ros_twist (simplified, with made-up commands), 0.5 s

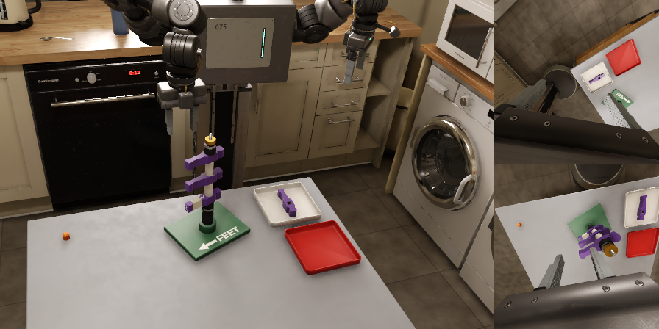R 544 -232 362, 0 0 -100, -17 98 0, 50. L 401 279 428, 0 0 -100, 78 -63 0, 110. Camera 1638 -355 1050, -78 22 -58, 22 97 7

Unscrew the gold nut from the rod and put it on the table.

right_twist: {linear: {x: 0.008, y: 0.124, z: 0.020}, angular: {x: 0.01, y: 0.00, z: 0.13}}
right_gripper: {position: 0.050}
left_twist: {linear: {x: 0.000, y: 0.001, z: 0.000}, angular: {x: 0.00, y: 0.00, z: 0.00}}
left_gripper: {position: 0.110}
